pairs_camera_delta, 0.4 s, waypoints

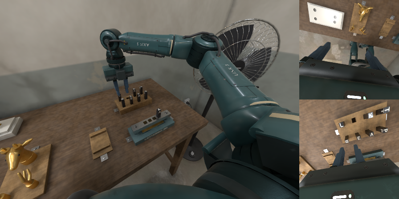R -125 -38 478, 1 79 61, 88 -29 37, 29. L -384 78 73, 0 79 62, 86 -32 41, 110. Base. Head -31 38. Camera 1197, 0 -79 -62

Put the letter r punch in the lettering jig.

R: position x=-10 y=+30 z=+31 rotation rx=+0.4 ry=-0.6 rz=-0.2 | L: position x=+0 y=+0 z=+0 | base forward=+0 left=+0 turn_left=+0.0
